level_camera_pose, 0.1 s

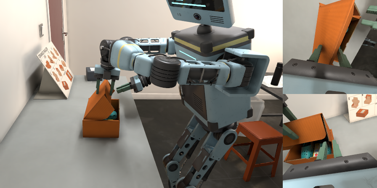R -79 448 1087, -91 41 -12, -13 1 99, 18. L -138 413 964, -10 99 -2, 98 10 15, 51. Base. Camera 594, 3 39 92, 100 -8 0
R480612522409541488487501599018 L465603491490599498598510515051 B500500500

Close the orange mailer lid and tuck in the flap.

L465603491490599498598510516050
